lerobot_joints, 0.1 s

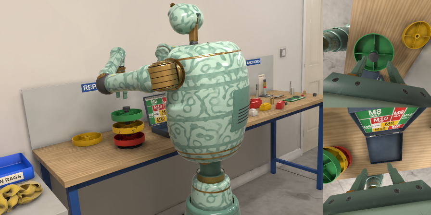R joints 114 59 -98 119 -115 113 -143, 401 -262 274, 0 -1 -100, -25 -97 1, 57. L joints 86 3 -62 73 134 -150 -157, 502 0 273, 0 1 -100, 97 -24 0, 57. Torso joints 381. Base. Camera -600 1148 532, 58 -79 -21, -81 -58 -8
{"right_j1.pos": 113.6, "right_j2.pos": 58.9, "right_j3.pos": -98.5, "right_j4.pos": 118.7, "right_j5.pos": -115.2, "right_j6.pos": 112.7, "right_j7.pos": -143.1, "right_grip.pos": 52, "left_j1.pos": 86.0, "left_j2.pos": 2.6, "left_j3.pos": -61.8, "left_j4.pos": 73.4, "left_j5.pos": 134.4, "left_j6.pos": -150.5, "left_j7.pos": -157.0, "left_grip.pos": 52, "t1.pos": 381.0, "forward.pos": 0.0, "left.pos": 0.0, "turn_left.pos": 0.0}

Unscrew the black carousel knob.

{"right_j1.pos": 113.6, "right_j2.pos": 58.8, "right_j3.pos": -98.5, "right_j4.pos": 118.7, "right_j5.pos": -115.2, "right_j6.pos": 112.7, "right_j7.pos": -143.0, "right_grip.pos": 52, "left_j1.pos": 82.4, "left_j2.pos": 2.4, "left_j3.pos": -61.3, "left_j4.pos": 76.1, "left_j5.pos": 130.8, "left_j6.pos": -149.1, "left_j7.pos": -156.8, "left_grip.pos": 52, "t1.pos": 380.9, "forward.pos": 0.0, "left.pos": 0.0, "turn_left.pos": 0.0}
